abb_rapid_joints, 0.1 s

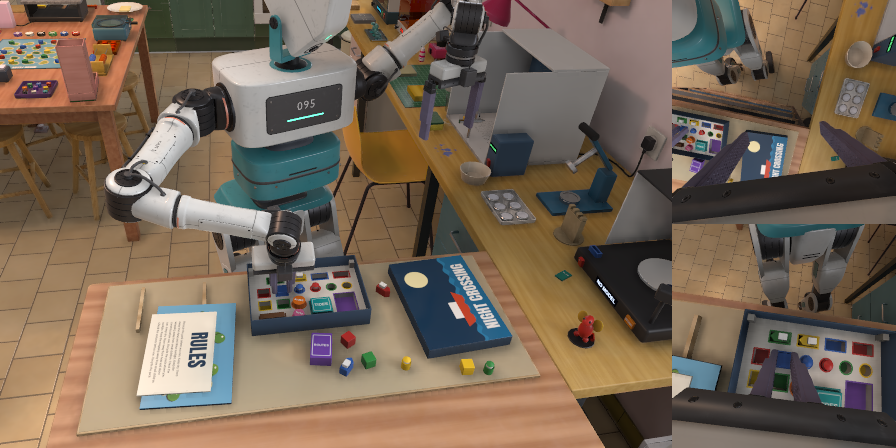R joints 85 46 -96 103 -75 86 -104, 368 -177 43, -34 13 -93, 35 94 0, 23. L joints -12 129 41 112 135 -95 42, 337 284 336, 0 0 -100, 0 100 0, 128. Torso joints 352. Base. Camera 1193 -567 931, -67 43 -61, 51 86 5
T_ROB_R: MoveAbsJ [84.6,45.7,-96.1,102.6,-75.3,85.9,-104.1], vmax, fine, tool0;
T_ROB_R: g_MoveTo 23.2;
T_ROB_L: MoveAbsJ [-11.8,129.0,40.7,111.9,134.5,-94.9,42.3], vmax, fine, tool0;
T_ROB_L: g_MoveTo 128.0;
Set_torso [352.2];
Set_base [0.0,0.0,0.0];

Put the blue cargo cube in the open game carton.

T_ROB_R: MoveAbsJ [84.7,45.7,-96.0,102.6,-75.2,86.0,-104.1], vmax, fine, tool0;
T_ROB_R: g_MoveTo 38.2;
